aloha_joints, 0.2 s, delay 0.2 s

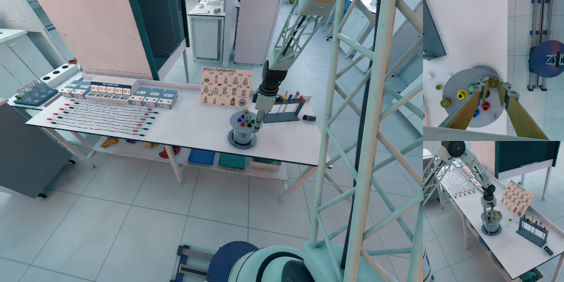R joints -6 41 111 0 28 104, 747 72 202, 0 0 -100, -99 15 0, 27. Torso joints 241. Base. Camera 55 224 865, 62 11 -78, 18 -98 0
[-0.100, 0.712, 1.934, 0.000, 0.497, 1.821, 0.15, 0.241, 0.000, 0.000, 0.000]

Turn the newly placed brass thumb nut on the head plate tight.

[-0.100, 0.712, 1.934, 0.000, 0.497, 1.830, 0.22, 0.241, 0.000, 0.000, 0.000]
